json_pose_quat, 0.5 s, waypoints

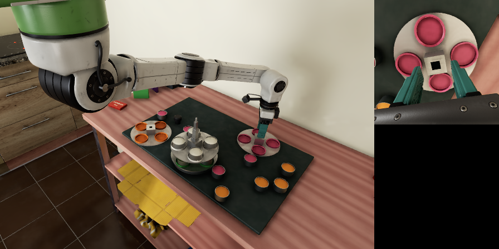R 958 -126 75, 0 1 -100, 85 52 1, 50. Base. Camera 165 -450 684, 58 55 -59, 70 -71 2
{"arm": {"position": [0.958, -0.126, 0.075], "rotation": [0.000, 0.490, 0.872, 0.003], "gripper": 0.050}, "base": [0.000, 0.000, 0.000]}

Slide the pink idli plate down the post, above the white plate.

{"arm": {"position": [0.958, -0.127, 0.040], "gripper": 0.009}}
